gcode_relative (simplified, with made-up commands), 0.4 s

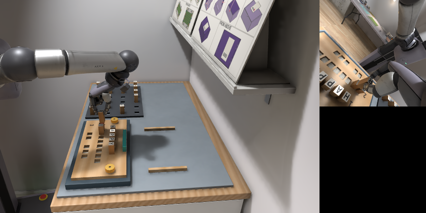R 422 -284 127, 1 1 -100, -97 26 0, 5, tips 13 26 104, 13 50 106, 6 38 53, -9 36 47. Base. Camera 389 -1061 552, 26 84 -47, 96 -28 3

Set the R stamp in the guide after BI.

G91 G1 X-4.3 Y-11.1 Z-24.2 A-0.3 B-0.1 C2.2 S0.0
